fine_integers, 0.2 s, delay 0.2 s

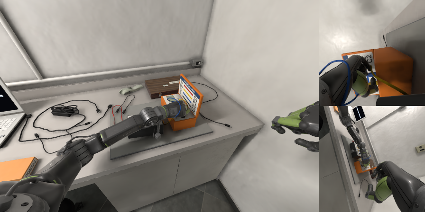R 386 -199 1191, 47 12 -87, 26 93 27, 14, tips 17 27 106, 17 68 108, 6 44 74, -10 40 66, -21 39 60. L 639 92 998, 90 -1 -43, -11 96 -25, 12, tips 17 -28 107, 17 -66 108, 6 -43 75, -10 -41 65, -22 -40 58. Base. Camera 104 28 1439, 74 26 -63, 33 -94 0
38596,-19863,119067,4367,26229,2849,1379,1728,2679,10633,1716,6763,10753,629,4352,7395,-960,4009,6627,-2106,3887,5963,63850,9247,99764,-2720,20008,-1873,1202,1732,-2762,10657,1736,-6602,10764,648,-4326,7465,-1029,-4071,6463,-2199,-3980,5801,0,0,0

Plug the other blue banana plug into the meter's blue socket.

38559,-19854,119079,4360,26224,2835,1397,1705,2647,10671,1683,6739,10749,629,4380,7333,-965,4008,6546,-2083,3881,5967,60264,9708,100748,-2718,20007,-1877,1177,1732,-2704,10671,1672,-6610,10755,645,-4341,7505,-1030,-4078,6475,-2176,-3985,5832,-5,-14,-1
